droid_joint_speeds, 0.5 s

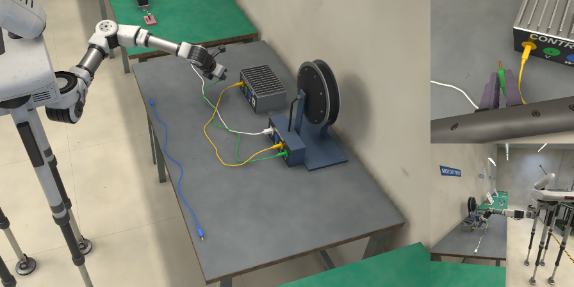R joints -55 106 96 98 115 70 -78, 887 113 90, 57 28 -77, 44 -90 0, 11. Torso joints 532. Base. Camera 249 -1373 1222, 27 67 -69, 92 -38 -1

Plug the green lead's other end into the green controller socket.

[0.06, -0.14, 0.01, -0.06, -0.05, -0.42, 0.66, 1.00, 0.001, 0.000, 0.000, 0.000]
